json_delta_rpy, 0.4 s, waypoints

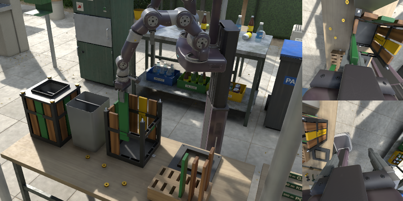R 301 -284 618, 0 0 -100, 0 -100 0, 94. L 469 278 466, 0 0 -100, -45 -89 0, 20. Base. Camera 347 1718 1323, -2 -86 -51, -100 1 2

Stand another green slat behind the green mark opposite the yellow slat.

{"right": {"position": {"x": 0.0, "y": -0.1, "z": -0.1}}, "left": {"position": {"x": -1.3, "y": 0.3, "z": -102.7}, "rotation": {"roll": -0.1, "pitch": 0.0, "yaw": 0.0}, "grip": 0.00}}
